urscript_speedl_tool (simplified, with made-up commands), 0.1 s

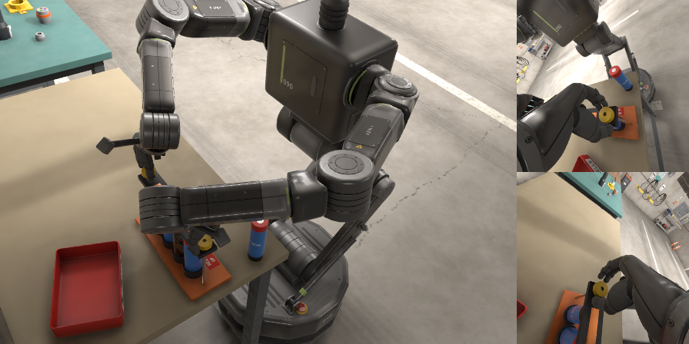R -196 746 756, 0 100 0, -40 0 92, 37, tips 15 21 125, 24 73 125, 6 73 125, -10 40 66, -21 39 59. L -50 747 560, -1 100 1, -44 1 -90, 37, tips 15 -21 125, 23 -72 125, 7 -73 126, -10 -40 66, -22 -40 60. Base. Camera 925, 6 69 72, 100 -9 0

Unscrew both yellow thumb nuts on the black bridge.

right: speedl(in_tool([0.003, 0.003, 0.001, -0.01, 0.02, 0.12]), a=5)
right: rq_move(155)
right: set_thumb([0.000, 0.000, 0.000])
right: set_index([0.000, 0.000, 0.000])
right: set_middle([0.000, 0.000, 0.000])
right: set_ring([0.000, 0.000, 0.000])
right: set_little([0.000, 0.000, 0.000])
left: speedl(in_tool([-0.005, 0.002, -0.001, -0.05, 0.00, 0.08]), a=5)
left: rq_move(159)
left: set_thumb([0.000, 0.000, 0.000])
left: set_index([0.000, 0.000, 0.000])
left: set_middle([0.000, 0.000, 0.000])
left: set_ring([0.000, 0.000, 0.000])
left: set_little([0.000, 0.000, 0.000])
set_base([0.000, 0.000, 0.00])
